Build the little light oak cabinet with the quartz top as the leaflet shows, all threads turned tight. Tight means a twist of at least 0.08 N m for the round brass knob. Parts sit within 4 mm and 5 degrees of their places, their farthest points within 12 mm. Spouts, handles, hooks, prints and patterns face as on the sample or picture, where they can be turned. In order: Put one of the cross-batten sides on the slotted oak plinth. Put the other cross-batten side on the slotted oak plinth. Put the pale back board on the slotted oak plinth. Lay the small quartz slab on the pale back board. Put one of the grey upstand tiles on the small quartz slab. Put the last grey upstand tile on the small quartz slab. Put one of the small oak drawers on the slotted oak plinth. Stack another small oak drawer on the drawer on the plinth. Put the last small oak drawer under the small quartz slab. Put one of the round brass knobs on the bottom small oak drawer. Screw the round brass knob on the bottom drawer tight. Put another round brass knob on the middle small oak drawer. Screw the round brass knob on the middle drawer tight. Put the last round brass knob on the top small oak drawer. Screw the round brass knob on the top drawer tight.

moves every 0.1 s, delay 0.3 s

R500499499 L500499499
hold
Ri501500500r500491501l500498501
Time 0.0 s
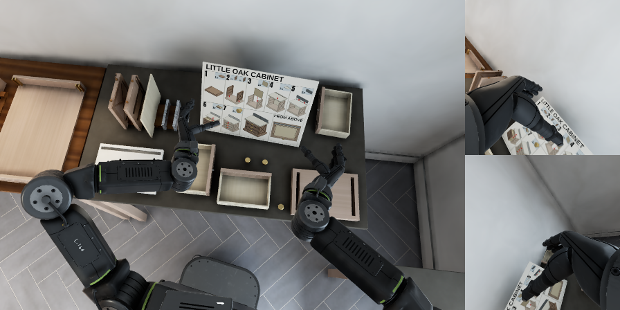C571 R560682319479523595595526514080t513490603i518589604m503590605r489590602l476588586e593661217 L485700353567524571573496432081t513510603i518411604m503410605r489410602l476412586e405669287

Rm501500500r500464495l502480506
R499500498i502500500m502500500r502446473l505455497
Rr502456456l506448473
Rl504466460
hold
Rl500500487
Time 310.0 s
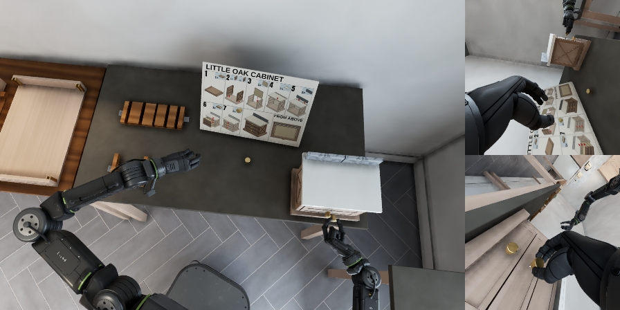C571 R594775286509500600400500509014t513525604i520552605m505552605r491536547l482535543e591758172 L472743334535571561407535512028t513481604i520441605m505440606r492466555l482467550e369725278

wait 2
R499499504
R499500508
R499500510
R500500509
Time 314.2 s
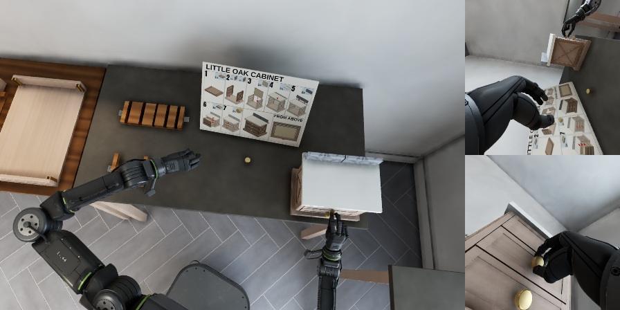C571 R594775291509499600508400499011t512527604i522552605m504548604r491536547l481535543e572785178 L472743334535571561407535512028t513481604i520441605m505440606r492466555l482467550e369725278

R499499500502500523500t502506499i498493498
R499500500502500523500t502509497i498491497r500500501l501500501
R499500499502500521500t503515495i497489496m500496498
R499499500501500514500t503521493i497486495m499493497
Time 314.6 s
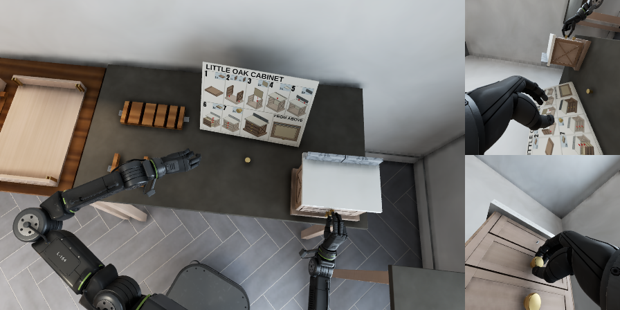C571 R593775291509500600534406497013t513525604i521553606m505550605r491536547l481535543e567789177 L472743334535571561407535512028t513481604i520441605m505440606r492466555l482467550e369725278

Rt504526489i497483493m499490495
Rt505530487i496481492m499488495r500500499
Rt505529487i496482492m500489495l500500499
Rt505527488m500490496
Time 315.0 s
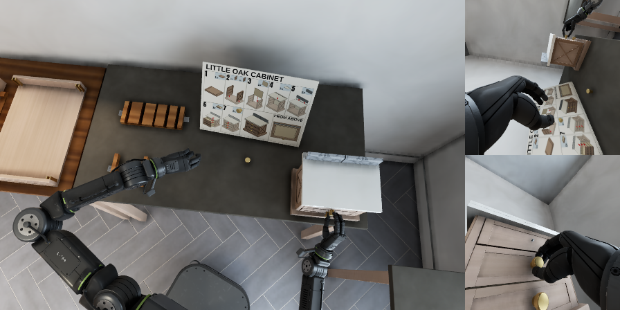C571 R593776291509500600554416495013t513525604i521552606m505550605r491536548l482535543e561794177 L472743334535571561407535512028t513481604i520441605m505440606r492466555l482467550e369725278

R500500499t503521492i499487495m500494497
Rt501507498i499496499m500498499l500500501
Rt499499500i499501500m500501500r500500501
Rt499499500i499501500m500501500
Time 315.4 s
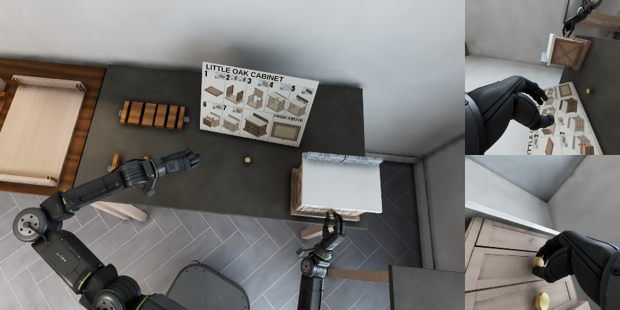C571 R593775291509500600557418495012t513526604i520552605m504548605r492536547l482535543e560794177 L472743334535571561407535512028t513481604i520441605m505440606r492466555l482467550e369725278

Rt499498500i499501500m500502500
Rt500498500i499502500m500502500
Rt500495500i499505500m500508500r500500501
Rt500495500i500506499m501510500l500500502
Rt500497500i501504499m501508500r500497503l501498503
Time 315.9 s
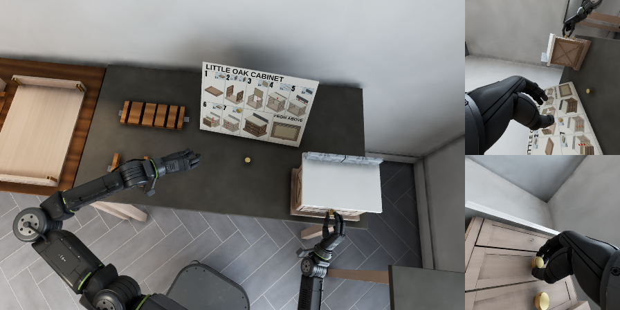C571 R593776291509500600557418495017t513523604i519555606m504550605r492536548l481535544e560794177 L472743334535571561407535512028t513481604i520441605m505440606r492466555l482467550e369725278

Ri501501500m501503500r500499503l500499503
Rl501498503
R499499499r500500502l500499503
R499498498
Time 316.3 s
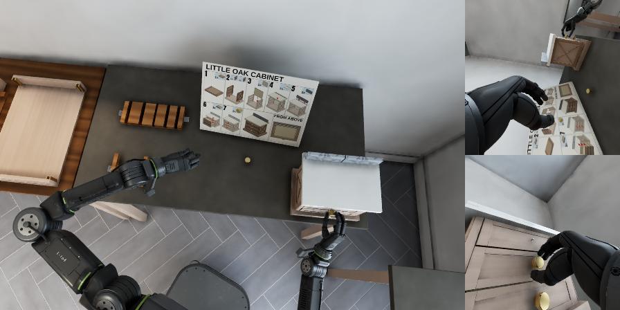C571 R593776291509500600557418495028t512519604i519560605m504560605r492535549l481535545e560794177 L472743334535571561407535512028t513481604i520441605m505440606r492466555l482467550e369725278

R497495498495497501500r500500502
R495492497489493501500r500500502l501500501
R487492497484490498500
R483496497484489494500r500500502
R493507498488492490500
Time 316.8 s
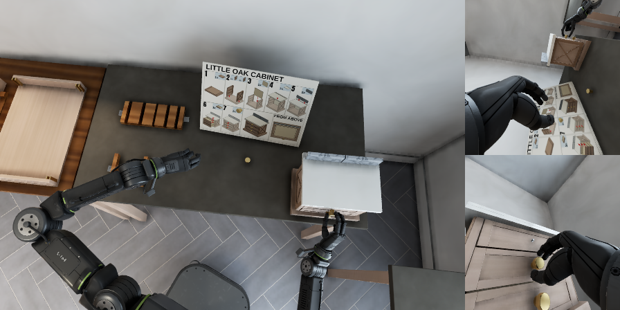C571 R593775291508501600557418496028t512519604i519560606m505560605r492534553l482533549e560794177 L472743334535571561407535512028t513481604i520441605m505440606r492466555l482467550e369725278

R510516498493496489500
R526520497497499488500
R531519496498500489500
R524505497498500489500m500493499
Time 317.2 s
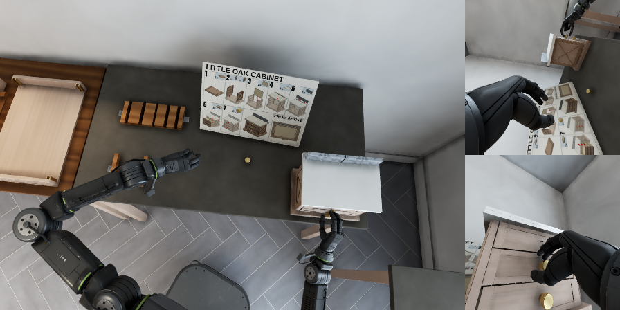C571 R588775291498519598552417517029t512519604i519560606m505561605r492534555l482533550e562793172 L472743334535571561407535512028t513481604i520441605m505440606r492466555l482467550e369725278

R510489499498500489500i499492498
R487479500499500491500i500496499m500499500
R469480501500500494500i500499500
R467491501m500501500
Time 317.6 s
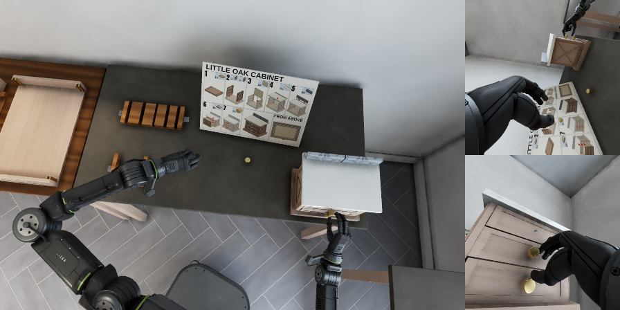C571 R597780290500522598540411520030t512519604i520562606m505560605r492534555l482533550e573784171 L472744334535571561407535512028t513481604i520441605m505440606r492466555l482467550e369725278

R477502501i500501500
R499511500
R516516498
R529515496
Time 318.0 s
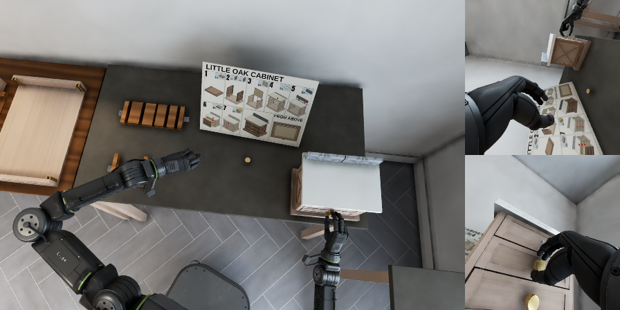C571 R590774290502523597533408521028t512519604i520559605m505559605r492534555l482533550e570786170 L472743334535571561407535512028t513481604i520441605m505440606r492466555l482467550e369725278

R532514496
R524503498499500500500m498491499
R510491500i498492499
R486481501i499492500m500499500e495505497
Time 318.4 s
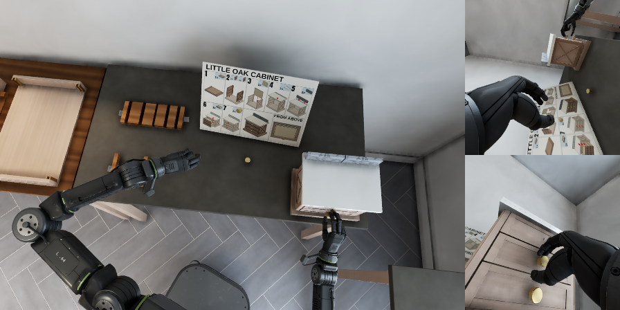C571 R592777290502522598532407520032t512519604i520561605m506567606r492534555l482533550e572785170 L471743334535571561407536512028t513481604i520441605m505440606r492466555l482467550e369725278

R468481501i500498500
R466491501
R477502501i500501500m500501500
R498511500i500501500
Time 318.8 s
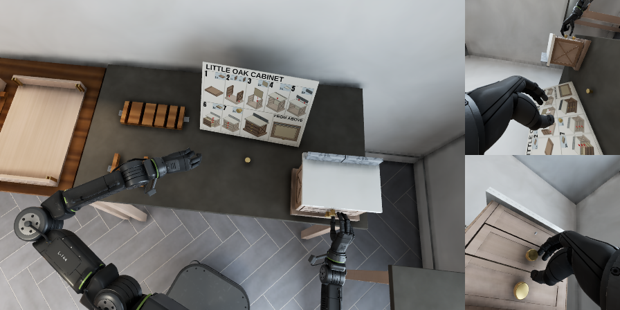C571 R597777290502523597532408521027t512519604i520559605m505558605r492534555l482533550e575782170 L472744334535571561407535512028t513481604i520441605m505440606r492466555l482467550e369725278

R517515498
R529515496
R533515496
R524503498m499491499
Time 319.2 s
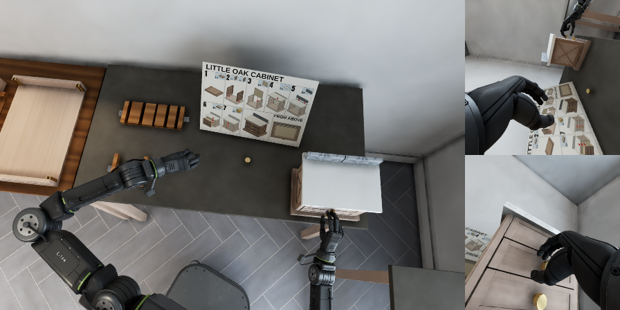C571 R588775291502523597532408521028t512519604i520559605m505559605r492534555l482533550e570787170 L471743334535571561407535512028t513481604i520441605m505440606r492466555l482467550e369725278

R509491500i498492499m500496499
R486481501i499493499m500499500
R469481501i500498500m500501500
R467491500
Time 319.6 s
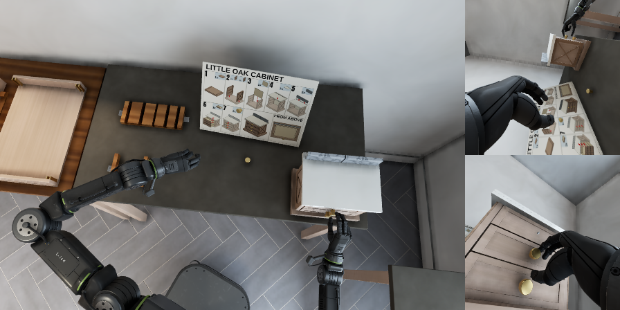C571 R597779290502522597532407521031t512519604i521565606m505560605r492534555l482533550e575782171 L472743334535571561407535512028t513481604i520441605m505440606r492466555l482467550e369725278

R477502500i500501500
R498511500i500501500
R516515498
R529516497
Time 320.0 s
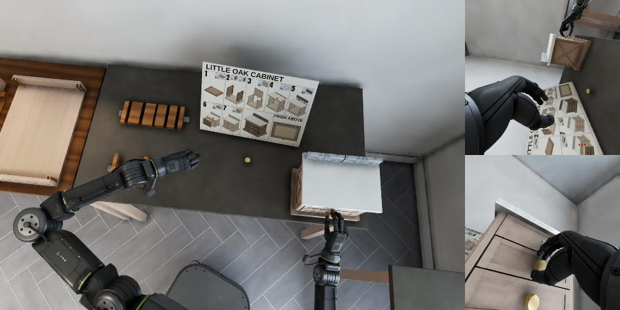C571 R590774290502523597532408521028t512519604i520559605m505559605r492534555l482533550e571786170 L472743334535571561407535512028t513481604i520441605m505440606r492466555l482467550e369725278

R533515496
R524503498m499491499
R509490500i498491499m500496499
R486481501i499492499m500499500
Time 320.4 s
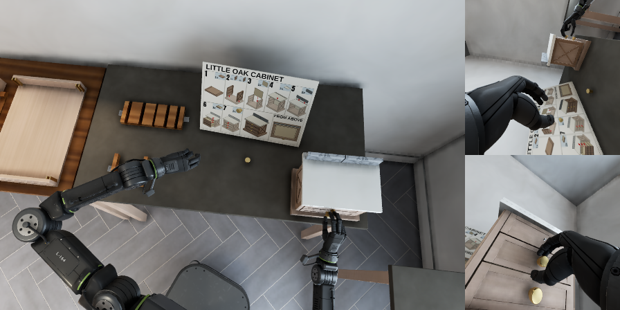C571 R592777290502522598531407520032t512519604i520561605m506567606r492534555l482533550e572784170 L471743334535571561407536512028t513481604i520441605m505440606r492466555l482467550e369725278

R469481501i500498500m500501500e483515497
R467491501e481517499
R477502501i500502500e487511501
R498512500i500501500
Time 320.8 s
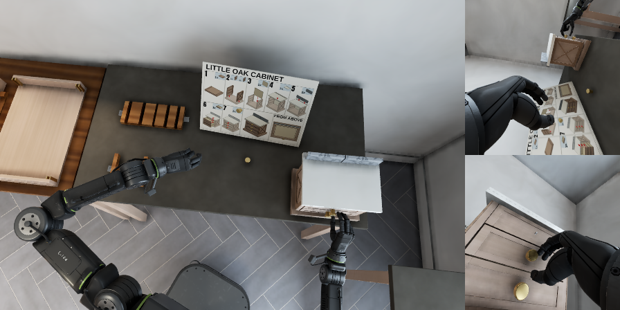C571 R597777290502523597532408521027t512519604i520559605m505559605r492534555l482533550e575782170 L472744334535571561407535512028t513481604i520441605m505440606r492466555l482467550e369725278

R516515498
R528516496
R533515496
R524503498m499491499
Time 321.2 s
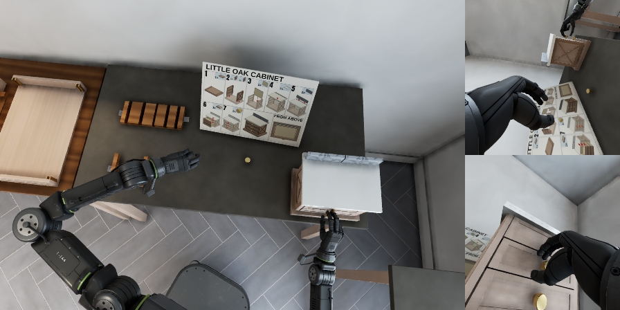C571 R588776291502523597532408521028t512519604i520559605m505560605r492534555l482533550e570787170 L472743334535571561407535512028t513481604i520441605m505440606r492466555l482467550e369725278

R510491500i497492499
R486482502i498492499m500499499
R470480501i500498500m500501500
R471487500
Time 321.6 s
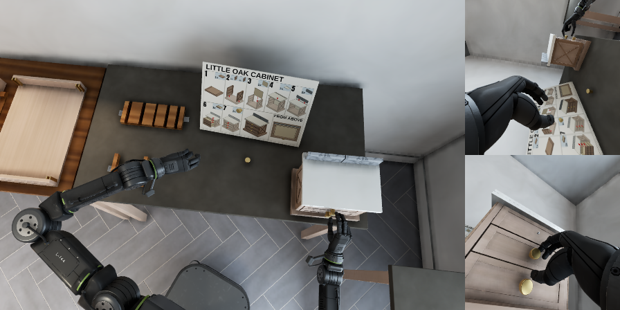C571 R597779290502522598532407520031t512519604i521565606m505560605r492534555l482533550e575781171 L472743334535571561407535512028t513481604i520441605m505440606r492466555l482467550e369725278

Ri501501500
Ri500501500
hold
R500499499
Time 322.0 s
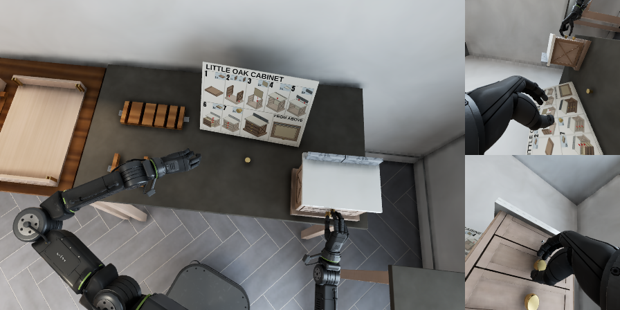C571 R591774290502523597532408521028t512519604i520559605m505559605r492534555l482533550e571785170 L472743334535571561407535512028t513481604i520441605m505440606r492466555l482467550e369725278

hold
hold
R493503499
R490508499500501500500
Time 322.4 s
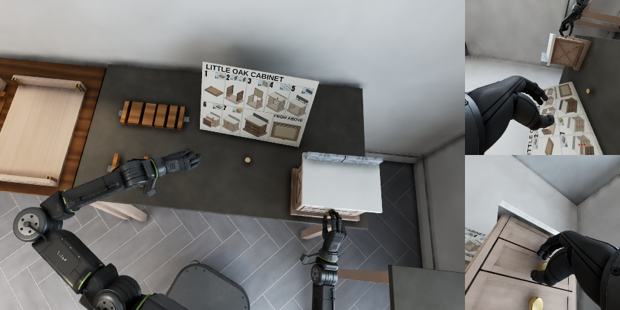C571 R590774291502523597532408521028t512519604i520559605m505560605r492534555l482533550e570786170 L472743334535571561407535512028t513481604i520441605m505440606r492466555l482467550e369725278

R500513498
R515515497
R528515496
R532514496
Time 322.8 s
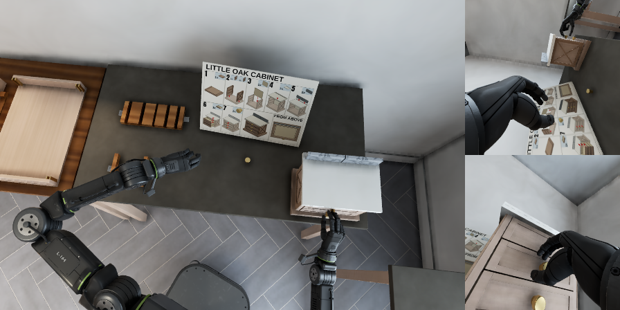C571 R588774291502523597532408521028t512519604i520559605m505560605r492534555l482533550e569787170 L472743334535571561407535512028t513481604i520441605m505440606r492466555l482467550e369725278

R524504498m498491498
R510492500m499492498
R487483502i498491499m500498500
R469482502m500501500
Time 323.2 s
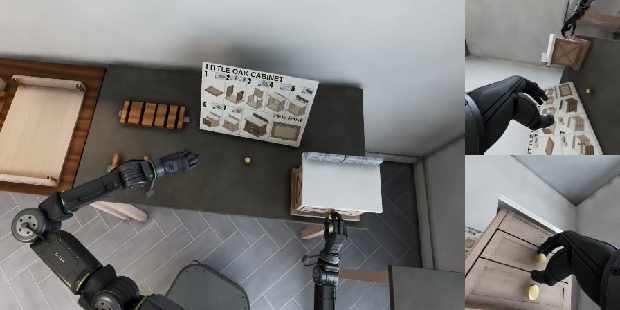C571 R593778289503522598531407520034t512519604i522566606m506565606r492534555l482533550e573783170 L471743334535571561407536512028t513481604i520441605m505440606r492466555l482467550e369725278

R466491501i500499500m500502501
R477501501e487512501
R498510499e503498501
R517515498i500501500
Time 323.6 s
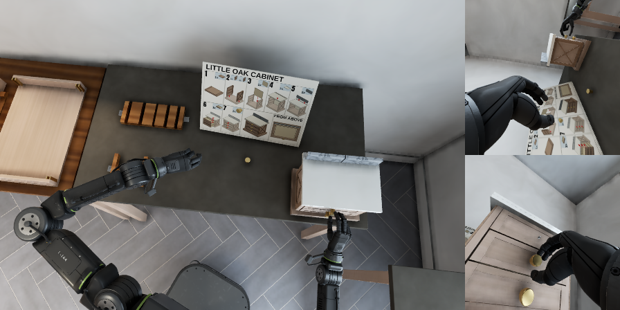C571 R593775290503523597532408521027t512519604i519559605m505558605r492534555l482533550e572785170 L472743334535571561407535512028t513481604i520441605m505440606r492466555l482467550e369725278

R529515496
R533514495
R524504498m498491498
R510492500m499493498
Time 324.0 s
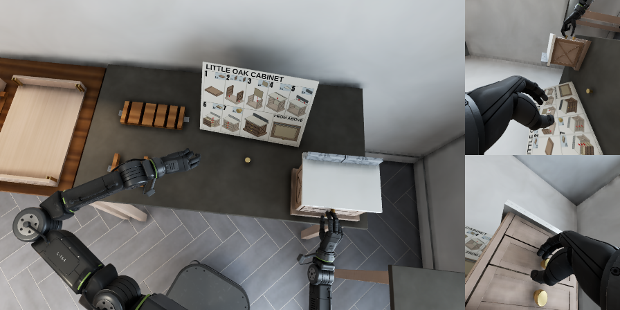C571 R589777291503523597532407521029t512519604i520559605m506562606r492534555l482533550e570786170 L472743334535571561407535512028t513481604i520441605m505440606r492466555l482467550e369725278

R487483502i499492499m500498499
R469482502m500501500
R466490501i500499500
R476501500
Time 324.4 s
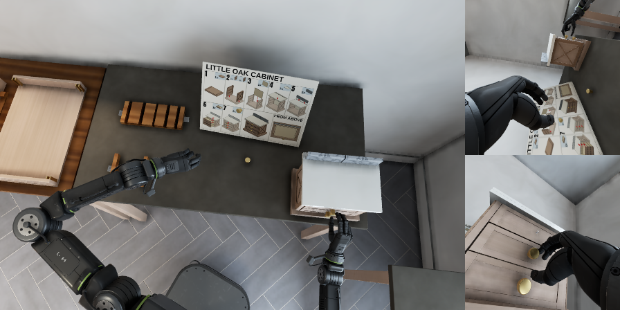C571 R597779290503522597532407520030t512519604i520564605m505560605r492534555l482533550e575782171 L472743334535571561407535512028t513481604i520441605m505440606r492466555l482467550e369725278

R499510499
R517516498
R529515496
R533514496m499497500
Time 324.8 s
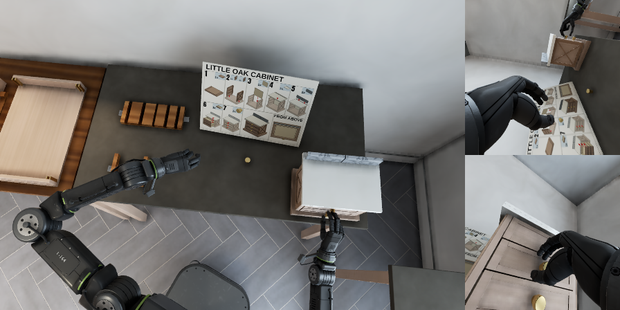C571 R587775291503523597532408521028t512519604i520559605m505560605r492534555l482533550e568788170 L471743334535571561407535512028t513481604i520441605m505440606r492466555l482467550e369725278

R524504498m498491499
R511492500m499492499
R487483502i498491499m500498500
R469482502m500501500
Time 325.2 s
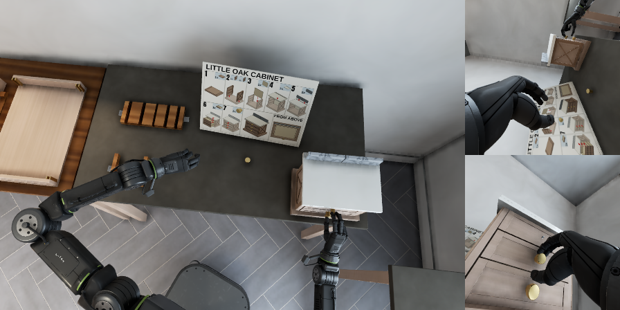C571 R593778290503522598531407520034t512519604i522566606m505565606r492534555l482533550e573783170 L471743334535571561407536512028t513481604i520441605m505440606r492466555l482467550e369725278

R466491501i500499500
R477501500e487511501
R499510499i500501500e503497501
R516516498i500501500e515487501
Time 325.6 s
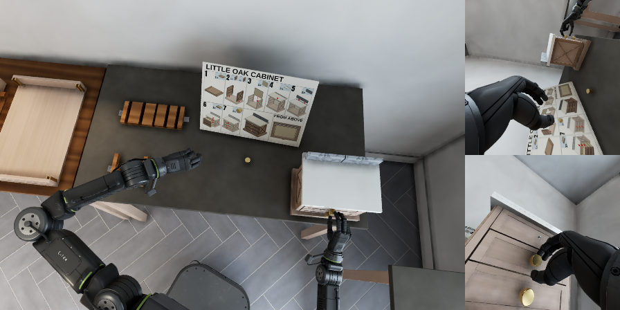C571 R593775290503523597532408521027t512519604i519559605m505558605r492534555l482533550e572785170 L472743334535571561407535512028t513481604i520441605m505440606r492466555l482467550e369725278

R529515496
R533514496m499497500
R525504498m499490499
R511492501m500493499
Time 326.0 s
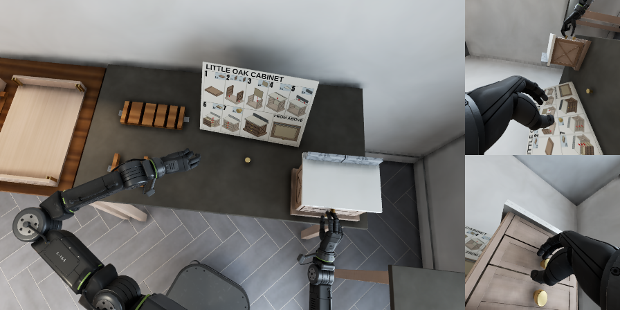C571 R588776291503523597532408521028t512519604i520559605m505560605r492534555l482533550e570786170 L472743334535571561407535512028t513481604i520441605m505440606r492466555l482467550e369725278

R487483503i499492500m500498500
R469481502m500501500
R466490500i500499500
R476501500
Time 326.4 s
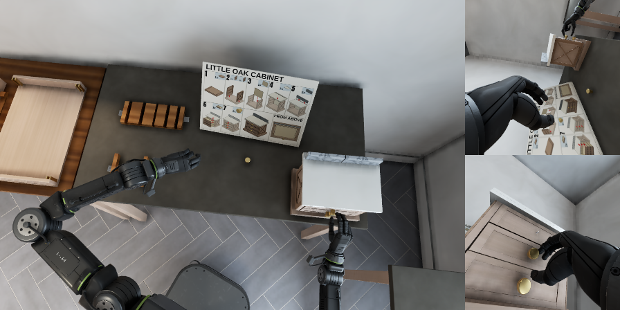C571 R597779290502523597532408521029t512519604i520562605m505559605r492534555l482533550e575782171 L472744334535571561407535512028t513481604i520441605m505440606r492466555l482467550e369725278

R498511499i500501500
R516516498
R529516496
R533514496
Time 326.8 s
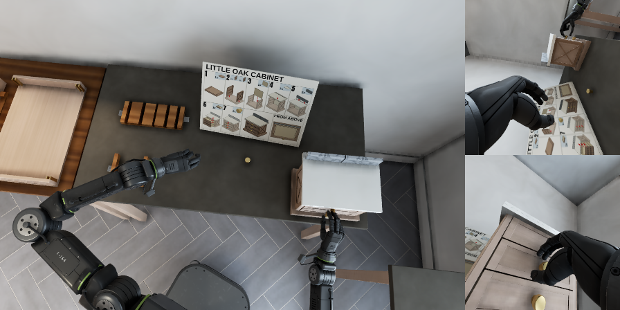C571 R587775291503523597532408521028t512519604i520559605m505560605r492534555l482533550e569787170 L471743334535571561407535512028t513481604i520441605m505440606r492466555l482467550e369725278

R525504498m498491499
R511492500i498493499m499491498
R488483503i498490499m500498500
R469482502i499494499
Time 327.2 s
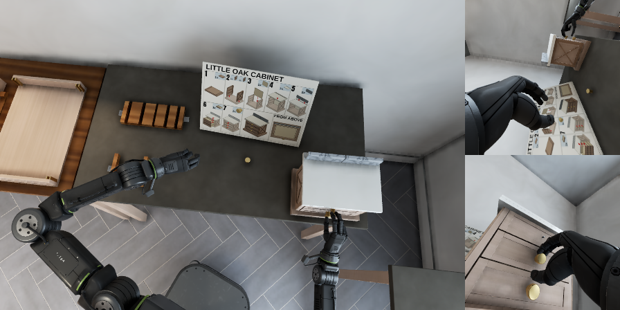C571 R592778290503522598531407520034t512519604i521562606m507568606r492534555l482533550e574783171 L471743334535571561407536512028t513481604i520441605m505440606r492466555l482467550e369725278

R466491501i500498499
R476501500i500501500m500501500
R498510499
R516515498500500502500
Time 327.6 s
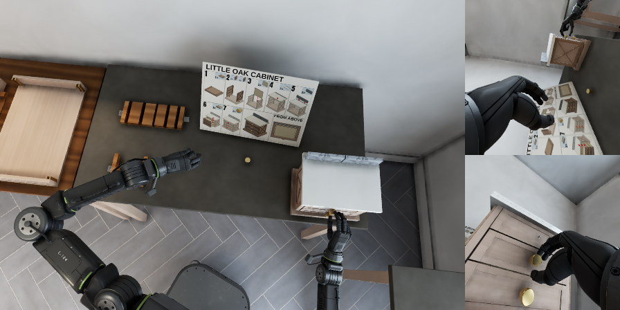C571 R593775291503523597532408521027t512519604i520558605m505559605r492534555l482533550e572784170 L472744334535571561407535512028t513481604i520441605m505440606r492466555l482467550e369725278

R528517496501500508500
R531516496502501515500
R523508499507503517500m497491499e500501508
R513497502513506516500m498490498e487513512
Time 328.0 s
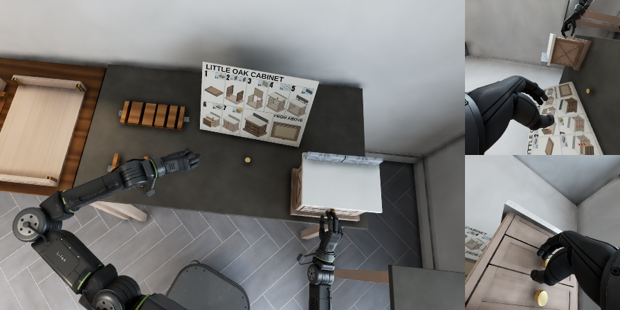C571 R588777291502523597532408521029t512519604i520559605m507562605r492534555l482533550e570787170 L472743334535571561407535512028t513481604i520441605m505440606r492466555l482467550e369725278

R497489505517509514500i498491499m499497499
R487487503517510512500m501500500
R486490501512508508500i500499500m501501500
Ri500501500
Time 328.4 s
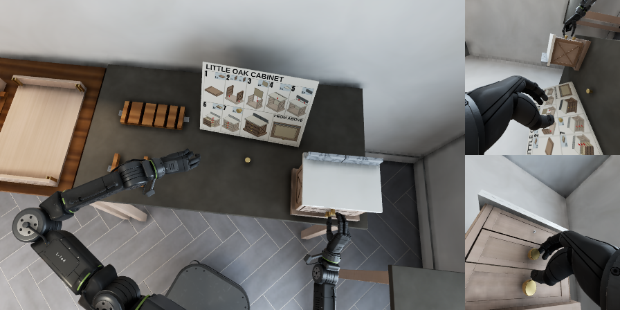C571 R596779290502515599547413513029t512519604i520562606m505559605r492534555l482533550e571786172 L472743334535571561407535512028t513481604i520441605m505440606r492466555l482467550e369725278

Rm500501500
R501501499501500500500
hold
hold
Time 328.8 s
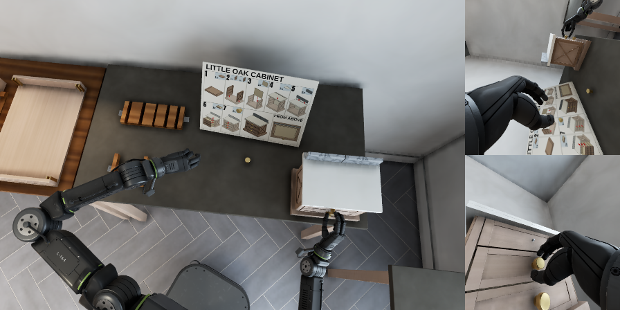C571 R593775291510501599557418495027t512519604i520559605m506559605r492534555l482533550e561793177 L471743334535571561407536512028t513481604i520441605m505440606r492466555l482467550e369725278

hold
R499498499t500502500i500498500m500498500
R499497500t500505500i500496500m500496500
Rm500496500
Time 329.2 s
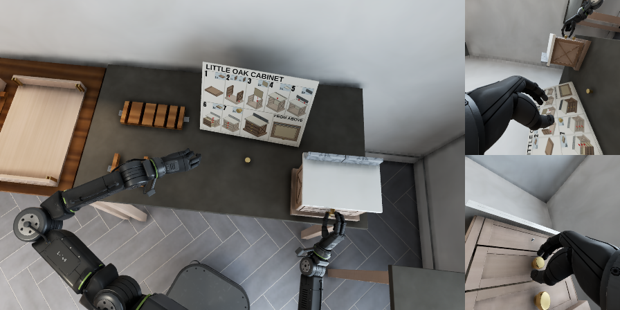C571 R593776291510500599557418494028t512519604i520560605m506560605r492534555l482533550e561793177 L472743334535571561407535512028t513481604i520441605m505440606r492466555l482467550e369725278

R500498499t500504500i500496500m500496500
R500499498500500501500t500504500i500496500m500496500
R500500498500500502500i500496500m500496500
R500500499500500504500t500499500i500498500m499500500
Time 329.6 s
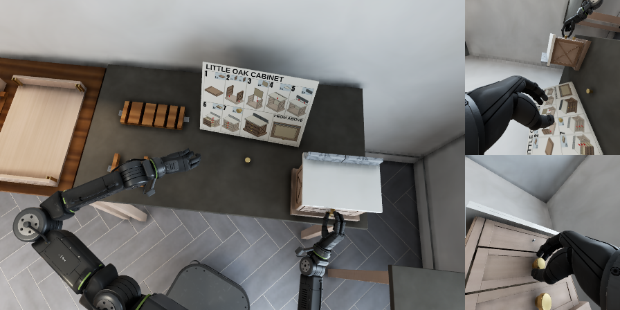C571 R593775292510500599557418494021t513522604i520556605m505556605r492534555l482533550e561793177 L472743334535571561407535512028t513481604i520441605m505440606r492466555l482467550e369725278

R500500499501500505500t502521492i499491497m499490495r500500499l500500499
R499500500501500509500t506539477i497481491m499480489r500500497l500500498
R499501501502500513500t509548462i496474486m499473483
R499500501502500518500t508544467i496477488m500475485l501500498
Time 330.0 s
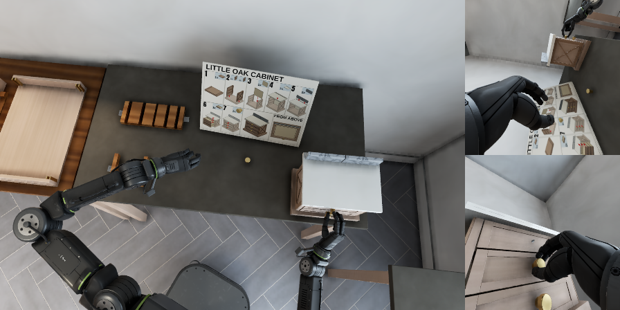C571 R593775291510500599559419494017t513524605i520552605m505555606r492534555l482533550e561794177 L472743334535571561407535512028t513481604i520441605m505440606r492466555l482467550e369725278

R502502500502500522500t503538471m503473483r500500498l501500498
R500503501502500524500t499527477m501479487r500500498e465516510
R498504500502500524500t498525481i496479490m499480489r500500498l500500498
R497504500502500524500t498519488i497481492m499485493r500500498l500500498
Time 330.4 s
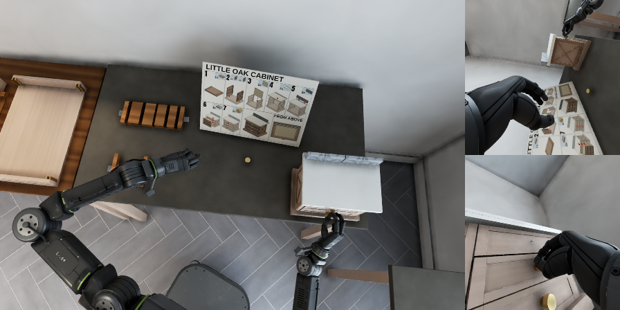C571 R592774292511499599569428492000t521543597i519547603m503550603r492534553l482533548e556796178 L471743334535571561407536512028t513481604i520441605m505440606r492466555l482467550e369725278

R496503500502499523500t497513493i497484494m500488495r500500498
R495502501502499523500t496506498i498486496m499491497r500500498l500500498
R495503501502499521500t495499501i500490497m499494498r500501498
R495503502501499514500t494494503i501493498m499497499r500501498l500501498
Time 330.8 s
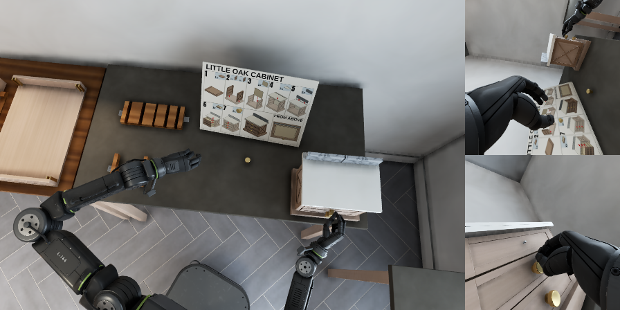C571 R594774291511499599586450490000t520546597i519550604m505546602r492534550l482533545e545801182 L472743334535571561407535512028t513481604i520441605m505440606r492466555l482467550e369725278

R495503502500499507500t494492503i500494498m500497499l500501499
Rt493490504i500495499m500498500r499501499
Rt493488505i499495499m500498500r499501500l500501501
Rt493487505i499495499m500498500r500500502l500500502
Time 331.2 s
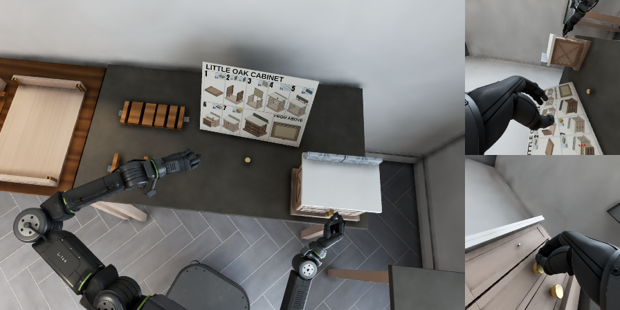C571 R594774291511499599595472489000t520546599i519551605m505548604r492535548l482533543e544801182 L472743334535571561407535512028t513481604i520441605m505440606r492466555l482467550e369725278

Ri499495499r500500501l500500501
Rt493483506i500498499m500501500r500499502l501499502
Rt493477507i500504500m500507500r500498503l501498502
Rt493473506i500508499m500510499r500499506l500499504
Rt492470507m500509500l500500504
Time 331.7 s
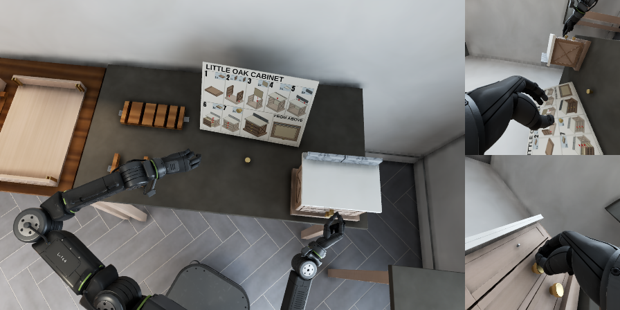C571 R594774291510499599596474490000t520546598i520552606m506549606r492535549l482534544e545801182 L472743334535571561407535512028t513481604i520441605m505440606r492466555l482467550e369725278

Rt490464507l500500503
Rt488460507r500500502
Rt487455506l500500501
Rt485451505
